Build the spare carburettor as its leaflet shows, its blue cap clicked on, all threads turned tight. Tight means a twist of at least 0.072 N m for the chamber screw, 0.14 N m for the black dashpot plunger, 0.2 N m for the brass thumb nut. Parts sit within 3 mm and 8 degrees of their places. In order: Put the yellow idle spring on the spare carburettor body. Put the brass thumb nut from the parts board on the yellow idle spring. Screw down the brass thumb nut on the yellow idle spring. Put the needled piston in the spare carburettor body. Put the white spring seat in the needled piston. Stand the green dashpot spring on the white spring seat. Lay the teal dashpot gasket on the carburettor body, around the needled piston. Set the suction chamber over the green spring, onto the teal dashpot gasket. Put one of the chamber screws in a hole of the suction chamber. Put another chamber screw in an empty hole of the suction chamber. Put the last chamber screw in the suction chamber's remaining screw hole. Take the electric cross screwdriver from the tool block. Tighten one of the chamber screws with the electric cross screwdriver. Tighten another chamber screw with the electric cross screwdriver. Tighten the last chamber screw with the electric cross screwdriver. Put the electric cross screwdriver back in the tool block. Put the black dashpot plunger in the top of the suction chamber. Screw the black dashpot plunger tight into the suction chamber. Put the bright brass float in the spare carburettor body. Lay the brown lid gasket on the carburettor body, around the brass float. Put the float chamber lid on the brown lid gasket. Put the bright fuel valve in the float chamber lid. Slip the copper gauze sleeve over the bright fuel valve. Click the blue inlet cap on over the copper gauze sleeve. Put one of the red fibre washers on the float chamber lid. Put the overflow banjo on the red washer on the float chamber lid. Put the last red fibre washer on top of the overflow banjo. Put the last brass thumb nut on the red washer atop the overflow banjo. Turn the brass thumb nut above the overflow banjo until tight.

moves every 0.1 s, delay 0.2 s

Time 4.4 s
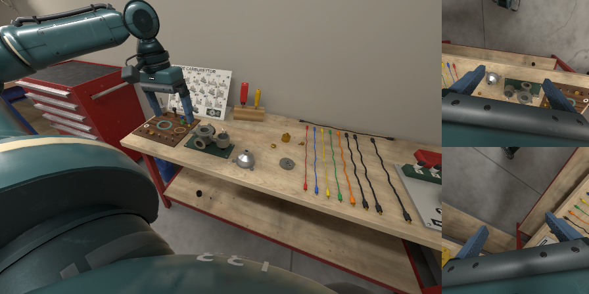C542 R615563246500600500463500593110e620526173 L468566351513599495413513548110e398523314 E538542

L502515506497500496500e499522505
L505516505498500496500e501523507
L508516504498501497500e503520508
L511515504498502498500e506516511
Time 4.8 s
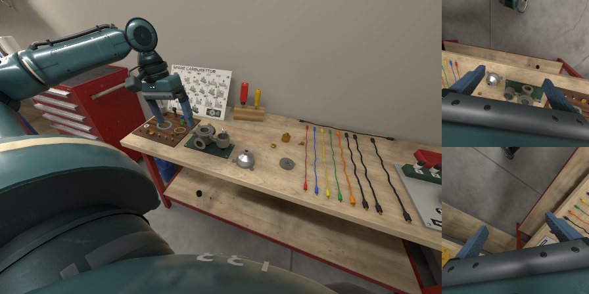C542 R615563246500600500463500593110e620526173 L468572353519598491414521546110e397532315 E538542

L514514504498503498500e509515513
L516513504499505499500e511515514
Re499499500 L517511504499505500500e513511515
L517509504500505501500e513507515
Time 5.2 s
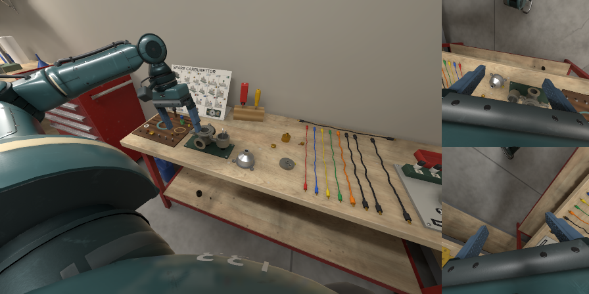C542 R615563246500600500463500593110e620526173 L473578355522597487416525549110e400540320 E538542

Re499499500 L518507504501506501500e515503515
L517507504501506502500e515501515
L516503505503506503500e515498514
Re501503502 L514502505503505504500e515495512
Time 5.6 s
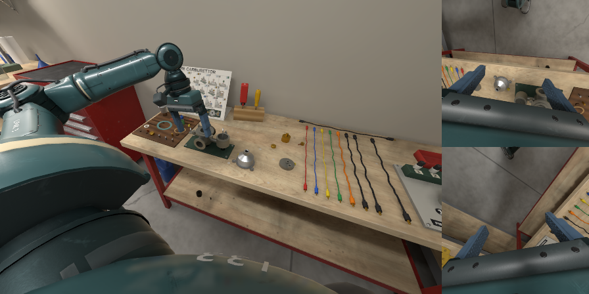C542 R615563246500600500463500593110e620525173 L481582357519597486421524556110e406544326 E538542

L512501505504505504500e514493511
Re500501500 L510499506504505504500e513492509
L508498506504504504500e512490508
Re499499500 L507497506504503504500e511490507
